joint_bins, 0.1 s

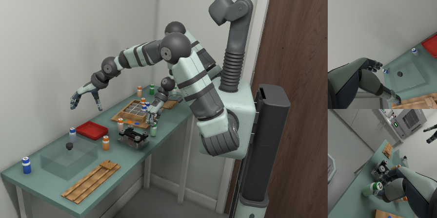R joints 135 15 -41 132 -58 -7 -94, 347 -265 73, 1 3 -100, 51 86 3, 17, tips 13 24 104, 20 54 105, 5 54 105, -8 34 53. L joints 151 -6 33 93 30 -21 8, 562 28 271, 0 0 -100, -100 0 0, 81, tips 13 10 103, 18 -89 104, 3 -89 105, -11 -90 102. Torso joints 748. Base. Camera 157 1059 825, 10 -89 -45, -99 -15 8

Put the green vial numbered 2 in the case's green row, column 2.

140 123 123 126 127 114 134 7 128 129 128 128 128 128 128 128 128 128 128 128 128 128 128 128 128 128 128 255 128 128 128 128 128 128 128 128 128 128 128 128 128 128 128 128
